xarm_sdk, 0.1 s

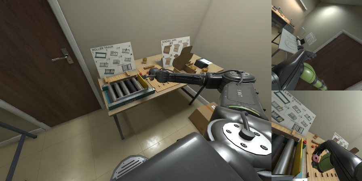R 564 -399 156, 35 -12 -93, 87 -33 37, 22, tips 15 28 124, 24 64 126, 6 66 125, -10 43 56, -22 42 51. L 382 341 622, 99 -15 3, -15 -99 -2, 96, tips 15 12 123, 21 -106 124, 4 -106 125, -13 -107 122, -28 -104 102. Base. Head -26 47. Camera 93 -35 626, 61 -30 -73, -43 -90 0
right.set_servo_cartesian([563.9, -399.2, 156.0, 158.4, -0.7, 69.6])
right.set_gripper_position(193)
right.move_thumb(15.0, 28.3, 124.4)
right.move_index(24.1, 64.1, 125.6)
right.move_middle(6.4, 66.3, 125.2)
right.move_ring(-10.1, 43.4, 55.8)
right.move_little(-21.8, 41.7, 50.7)
left.set_servo_cartesian([381.9, 341.4, 621.6, -35.4, -88.0, -152.9])
left.set_gripper_position(850)
left.move_thumb(15.0, 12.1, 123.1)
left.move_index(21.1, -105.8, 124.2)
left.move_middle(4.0, -106.3, 125.3)
left.move_ring(-12.5, -106.9, 121.6)
left.move_little(-28.2, -104.4, 102.2)
base.move(0.0, 0.0, 0.0)
head.move(-25.7, 46.9)

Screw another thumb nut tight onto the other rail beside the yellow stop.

right.set_servo_cartesian([561.2, -399.9, 151.3, 160.1, -0.4, 70.6])
right.set_gripper_position(65)
right.move_thumb(17.0, 43.4, 120.3)
right.move_index(22.2, 56.1, 122.8)
right.move_middle(6.1, 59.4, 122.4)
right.move_ring(-10.3, 43.7, 55.6)
right.move_little(-21.1, 40.9, 51.4)
left.set_servo_cartesian([382.4, 341.0, 621.5, -34.5, -88.0, -153.9])
left.move_thumb(15.0, 11.9, 123.1)
left.move_index(21.1, -105.6, 124.2)
left.move_middle(4.0, -106.2, 125.3)
left.move_ring(-12.6, -106.9, 121.5)
base.move(0.1, -0.1, 0.0)
